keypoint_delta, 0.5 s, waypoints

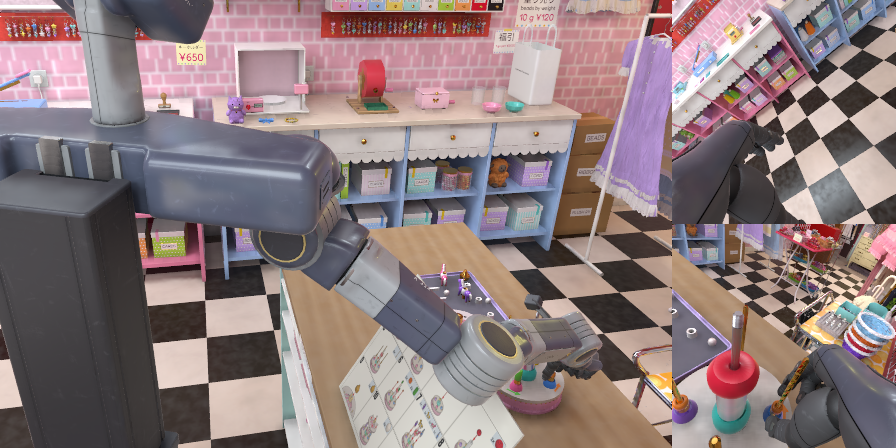R 465 784 936, -18 94 30, 83 -2 56, 13, tips 15 26 125, 16 65 126, 6 44 71, -10 40 64, -22 40 57. L -550 569 1144, 0 100 0, 21 -1 -98, 96, tips 15 12 123, 21 -106 124, 4 -106 125, -13 -107 122, -28 -104 102. Base. Camera 858, 1 44 90, 100 -3 0

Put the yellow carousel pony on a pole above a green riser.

R501487500494500497502500502t500500500i500502500m500500502r500500501l500499502 L499501501501499500501499500 B500500500
